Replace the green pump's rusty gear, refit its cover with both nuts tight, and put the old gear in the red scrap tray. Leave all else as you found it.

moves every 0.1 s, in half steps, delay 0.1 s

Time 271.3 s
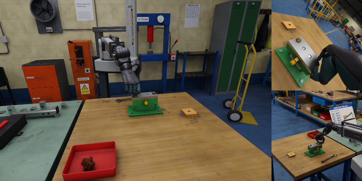C520 R498577429498600501561501421005t517530604i518565605m506534584r491530575l482532567e470526470

R501498496501388496500m500501502l500500502
R501498496501386496500m500502502
R500500498502388498500l500500502
R500502500502388498500
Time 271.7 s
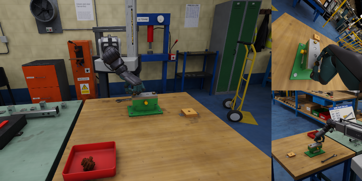C520 R498577428499600499600500491005t517530604i518565605m506535586r491531578l482532569e467526450

R500500500502388498500
R500500500504392499500
R500500498504426499500
R500498498502468500500
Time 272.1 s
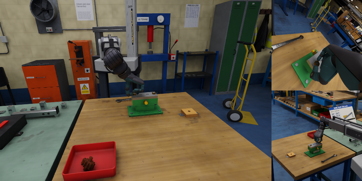C520 R499577429500600499577500564006t518530604i518565605m506536586r491531578l482532570e475527432

hold
hold
Rt500501500i500499500
Rt500504500i501496500
Rt500505500
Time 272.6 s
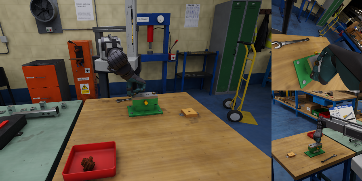C520 R499577429500600500572500569005t518530604i518565605m506536586r491531578l482532570e476526432

R498500500500502500500t500503500i501495499
Rt500498500i500495499
R498500500500504498500t500500499i500498499
R498500500500508498500t500503498i500497498m500499498r500499497l501500499
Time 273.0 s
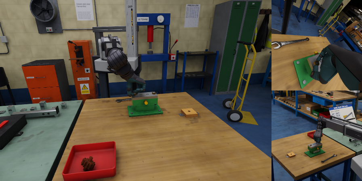C520 R499577429500600500573500568002t517531604i519561605m506536586r491531578l482532570e475526432

R496500499500518500500t501506497i501496497m500498496r500499496l501499496
R496500499500554500500t501504498i501497498m500498496r500499496l502499496
R496500499500590500500t501504498i501496498m500498496r500499496l502499496
R496500499500606500500t500504498i501495498m500498496r500499496l501500496
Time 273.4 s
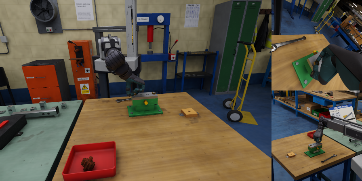C520 R499577428500600500589500545000t518533604i519561604m506534583r492530575l483531566e469526440

R496500499500610500500t500505497i501494497m500499496r500499496l501499496
R496500499498610500500m500499496r500499496l501499496
R498500502498612500500m500499496r500499496l501500496
R498500502498612502500m501499496r500499496l500500497
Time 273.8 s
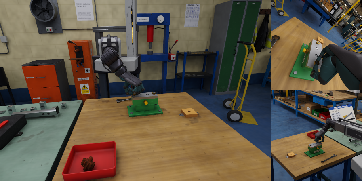C520 R498577428500600501594501465000t518533604i519561604m506533578r492529571l484530561e466526461

R498500502498610502500m501499496r500499496l500500498
R498500502496608501500m500499496r500500496l500500498
R498500502496608501500
R498500500498608502500m500500497r500500497
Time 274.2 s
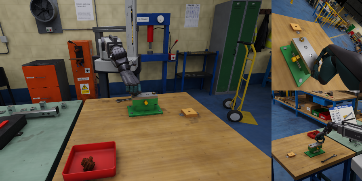C520 R497578429500600501540501408000t518534604i519561604m507531573r492528566l483531557e477526477

R498500500498610502500
R498498500498610502500
R498498500498612502500
R498498498499612504500
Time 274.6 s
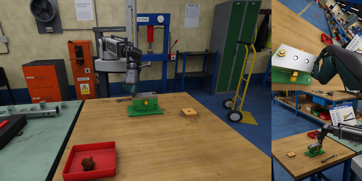C520 R498578430501600501460501408000t518534604i519561604m507532571r492528565l483531556e495526478

R498498498499610504500
R498500498500610502500
R498500498502614502500
R498498498502612500500
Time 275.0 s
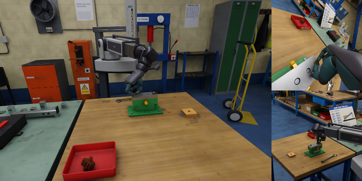C520 R498578430501600499406501467000t518533604i519561604m507532571r492528565l483531556e511527462

R498498498502606500500
R498498498502570502500
R497498497503528503500
R496498499502506500500
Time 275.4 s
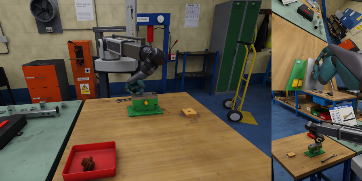C520 R499578430500600499404500527000t518534604i519561604m507532571r492528565l483531556e514527448

hold
hold
Rt500503498i501495498m500501499
R494496499502498500500t500501499i500498499r500500499
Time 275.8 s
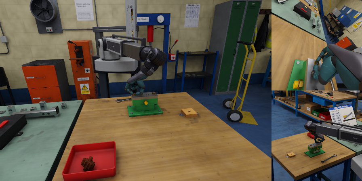C520 R499578430500600499404500528000t518534604i519561605m507532570r492528565l483531556e514527448

R494496499502492500500t500499500i500501500m500500501r499500500
R495496497500480500500m500499501r499500500
R497496497500444498500t500499499i500501500r500500499
R496498499500410498500t500499499i500501500r501500500
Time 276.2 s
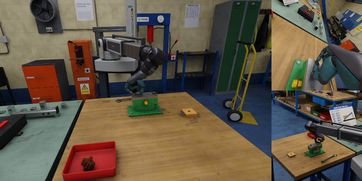C520 R498577429500600500400500508000t518532605i519562605m507531571r492528566l483531556e513526453

R494498501500392500500t500497500i499503500
R494498499500388500500
R497500497500390500500i500502500
R497500497498390500500
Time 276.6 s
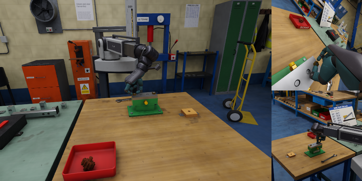C520 R498577429500600501425501434004t518529605i518565605m507531571r493528566l483531557e503526472

R497500497498388500500t500501499m500502507r499500503l500500502
R497500497498388498500m499503510r499502506l499500508
R498500498498390498500i499500500m499504512r499502507l499500507
R498500498498392498500m499503509r500501505l499501509
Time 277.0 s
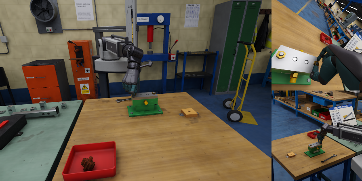C520 R498577429500600501498501400005t518530604i518565605m506534580r492529572l483530563e485526480

R499500496500394498500m500501505r500500504
R499500496500394498500m500501503r500501503l500502505
R499500496500392498500m500501502r500501502l500501502
R501500496501390496500r500501502l500501502
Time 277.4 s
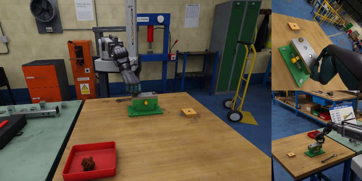C520 R498577429498600500569501428006t518530604i518565605m506536586r492530576l482532568e470526470

R501498496501390496500l500501502
R501498496501388496500
R500500498503386497500
R500502498502388498500
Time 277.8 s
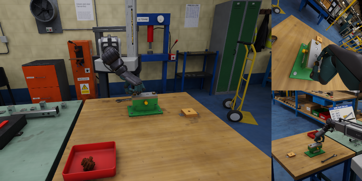C520 R498577428499600499600501501006t518530604i518565605m506536586r492531578l482533570e466526450

R500502500502388498500
R500500500502390498500
R500498500504426499500t499500500
R500498500504468501500
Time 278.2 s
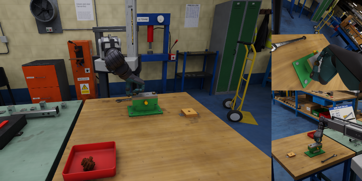C520 R499577429501600499575500567006t518530604i518565605m506536586r492531578l482533570e475527432

hold
hold
Rt500501500i500499500
R498500498500502500500t500504500i500496499
Rt500505500
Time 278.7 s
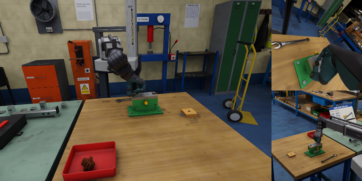C520 R499577429500600500573500569004t517531604i518564605m506536586r492531578l482533570e476527431

R498500500i500495499
R498500500500502500500t500498500i500496499
R498500500500504500500t500499499i500499500
R498500500500508500500t501503498i501498498m500499498r500500498l501499499
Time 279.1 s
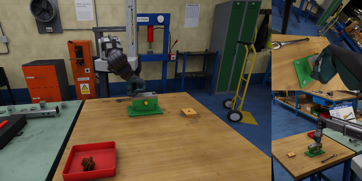C520 R499578429500600500574500568003t517531604i518561604m506536586r492531578l482533570e476527432

R496500499500518500500t501506497i501496497m500498496r500499496l501499496
R496500499500552500500t501506498i501495498m500498496l502499496
R496500499498588500500t501506498i501494498m500498496r500499496l502499496
R496500499498606500500m500498496r500499496l501500496
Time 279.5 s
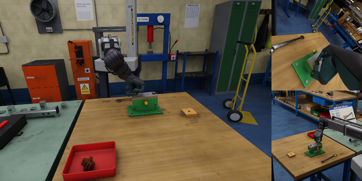C520 R499578428499600500593501536000t518533604i519561604m506534582r492530574l483531566e469526440

R496500499498610500500i501494497m500499496r500499496l501499496
R496500501498614500500m500499496r500499496l501499496
R496502501498612500500m500499496r500499496l501500496
R496502501498612500500t500506497m500499496r500499496l500500497
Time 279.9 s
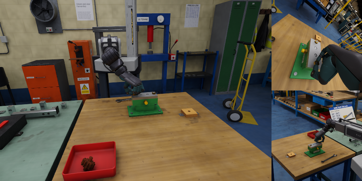C520 R498578428499600501590501456000t518534604i519561604m506532577r492529570l484530560e467526461

R498500502498610500500m501499496r500499496l500500498
R498500502496610501500m501500496r500500496l500500498
R498500502496608501500
R498500502498608502500
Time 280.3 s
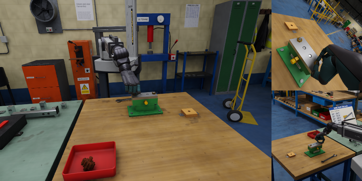C520 R497578429500600501529501404000t517534604i519561604m507532573r492528566l483531557e477526478

R498500500498608502500m500500497r500500497
R498500500498610502500
R498500500498612502500
R498500498499612504500
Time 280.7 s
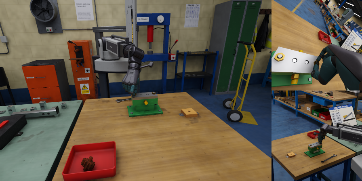C520 R498578430501600500451501413000t518534604i519561604m507532570r492528564l483531556e495526478

R498500498499612504500
R498500498500612502500
R498500498502612502500
R498500498502612500500
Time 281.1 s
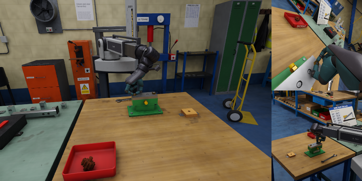C520 R498578430501600499403501477000t517534604i519561604m507532570r492528564l483531556e511527462

R498500498502606500500
R498498498502570502500
hold
R496500499502506500500
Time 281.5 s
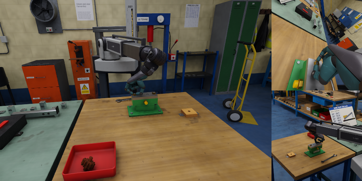C520 R499578430500600499404500528000t517534604i519561604m507532570r492528564l483531556e514527448

hold
Rt501505497i501495498
R497498497t500502499i500498499r500500499
R494496499502498500500t500499500i500501500r500500501
R494496499500492500500r499500500
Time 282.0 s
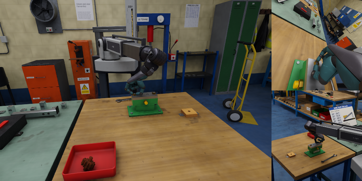C520 R499578430500600500404500528000t517533605i519562605m507532570r492528564l483531556e514527448

R496496499500482500500t500499500i500501500r500500499
R497496497500448498500t500499499i500501500r500500499
R495498497500412498500t500497500i500503500
R494498499500394500500t500497500
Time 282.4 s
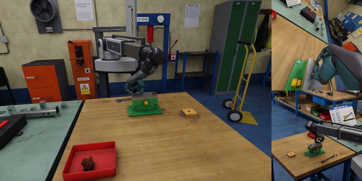C520 R498577429501600500400501501001t517531605i519563604m507532570r492528565l483531557e512526457

R496498499500390502500t500498499
R496500499500388500500
R497500497498390498500m500501505r500500503l500500502
R497500497498388498500t500501500i499500500m499502509r499501505l499500508
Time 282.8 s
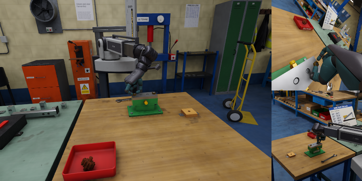C520 R497577429500600501431501428005t517529604i519565604m507532570r492528565l483531557e499526475

R498500498498388500500m499503510r499501505l499500506
R498500498498390498500m499503509r499503507l500500506
R498500498498392498500i500500501m500502507l500501506
R499500496498394498500m500501506r500502506l500501506
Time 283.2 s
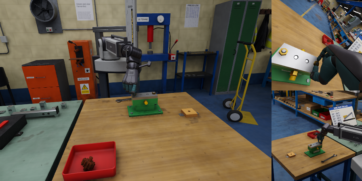C520 R498577429499600501505501400006t518530604i518565604m506535581r492530573l482530564e481526479

R499500496500394498500m500501504r500501503l500502505
R499500496500394498500r500500502l500501502
R501500496501390496500l500501502
R501498496501388496500
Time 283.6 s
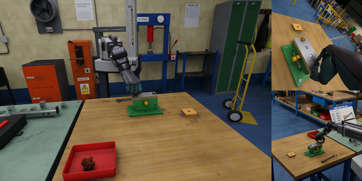C520 R498577429498600500574501433006t517530604i518565605m506536586r491531578l482532569e468526466

R500498498503388497500
R500500498503388497500
R500500498502388498500
R500500500502390498500
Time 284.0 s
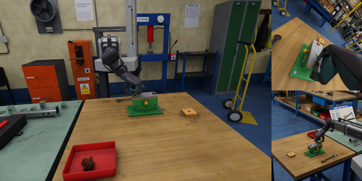C520 R498577428500600499600500509006t517530604i518565605m506536586r491531578l482532570e468526445

R500502500502388498500
R500500500504420499500
R500498500504466501500
R498500500502492500500
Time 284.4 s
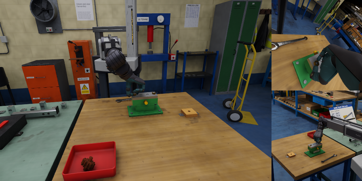C520 R499578429500600500573500568006t517530604i518565605m506536586r491531578l482532570e475527432

hold
Rt500501500i500499499
Rt500504500i500496499
Rt500505500i500495499
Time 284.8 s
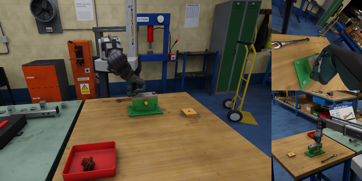C520 R499578429500600500572500569004t518531604i518564605m506536586r491531578l482532570e476527431

Ri501495499
R498500500t500499500i500499500
R498500500500502500500t500501499i500498499r500500499
Rt501504497i501496497m500499496r500499496l501499497
R498500500500506500500t501506497i501494497m500498496l502499496
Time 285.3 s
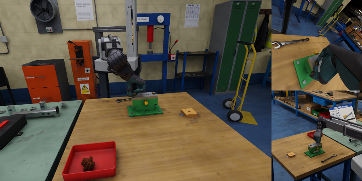C520 R499578429500600500573500568002t517532604i518561604m506536586r491531578l482532570e475527431

R498500500500512500500m500498496r500499496
R498500500500542500500t500506497i501493497m500498496r500499496l502500496
R496500499500582500500m500498496r500499496l501499496
R496500499498606500500m500499496r500499496l501499496
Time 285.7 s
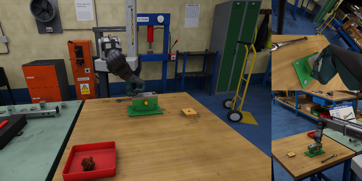C520 R499578428500600500587500550000t518533604i519561604m507534581r492530573l483531564e470527438

R496500499498610500500m500499496r500499496l501499496
R496500499498612500500m500499496r500499496l501500497
R496502499498612500500m500499496r500499496
R496502501498610500500m500499496r500499496l500501498
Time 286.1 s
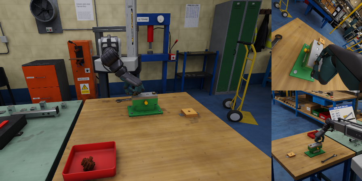C520 R498578428499600501596501471000t518533604i519561604m507532576r492529569l484530560e466526460

R496500501498610500500
R498500502498610502500m500500497r500500496l500501498
R498500502498608502500
R498500502498606502500
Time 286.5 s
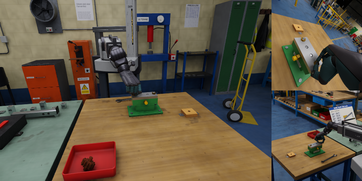C520 R498578429500600502545501411000t518534604i518561604m507532572r492528565l483531557e476526476

R498500500498610502500m500501498r500501498
R498500500497612503500
R498500500497610503500
R498500500498612502500
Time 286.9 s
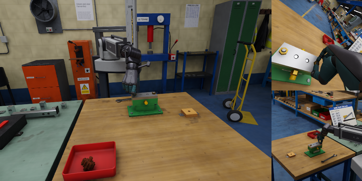C520 R498578429501600501467501406000t518534604i518561604m507533570r492529564l483531556e494526478

R498500500500612502500
R498500500502612502500
R498500498502614502500
R498500498502612502500
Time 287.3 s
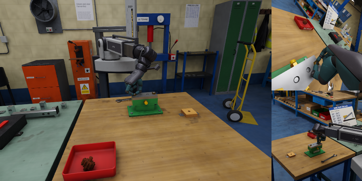C520 R498578430501600500408501461000t518533604i518561604m507533570r492529564l483531556e510527463

R498500498502610502500
R498500498502582502500
R497500497502540502500
hold
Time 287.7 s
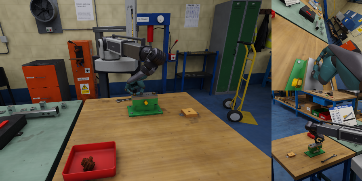C520 R498578430500600499404500526000t517533604i518561604m507533570r492529564l483531556e514527448

R496500499
Rt501506497i501494497
R496498499t500503498i500497498
R496496499502498500500t499500500i500501500r500500501
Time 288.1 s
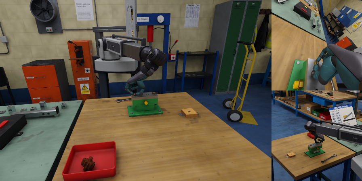C520 R498578430500600499404500528000t518533605i518561604m507533570r492529564l483531556e514527448

R496494499502494500500t500499500r500500501
R496494499500488500500r500500499
R496496499500464498500t500499499i500501500r500500499
R497498497500432498500t500498500i500502501
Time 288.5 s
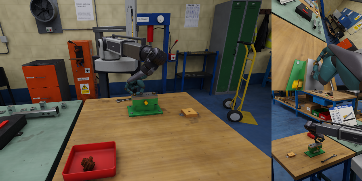C520 R498577430500600500402500521000t517532605i518562604m507533570r492529565l483531556e513526451

R494498499500412500500t500496501i499503501
R496498499500408500500t500496500
R497500497500406500500t500499499i500502500m500500504r500500502l500500502
R497500497498404500500t500501499m500501508r499501507l500500506
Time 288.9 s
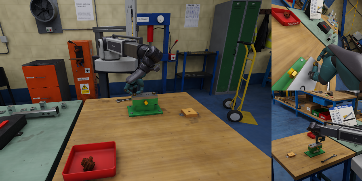C520 R498577430500600501409501458006t518528605i518565605m507533570r492529565l483531556e507526468

R497500497498406500500m500501511r499501505l499500509
R497500497500404498500m500502511l500499508
R498500498500406498500t500501500m499503508r500501503l500501507
R497500497498406498500m499502505r500501503l500502504
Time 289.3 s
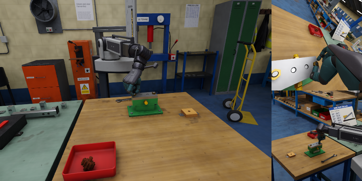C520 R498577429500600501457501410006t518529604i518566605m507534582r492530571l482531565e492525478

R497500497498414498500r500501503l500502504
R497502497498428498500m500501502r499501503l500501503
R498506498498450498500l500500503
R498508498498472498500r500500502
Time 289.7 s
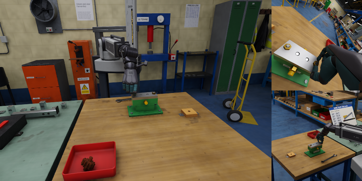C520 R497577429500600500514500401006t518530604i518566605m506536586r491531576l482532569e480526479

R498508498500486500500
R496506499500494500500
hold
R498504500i499500501
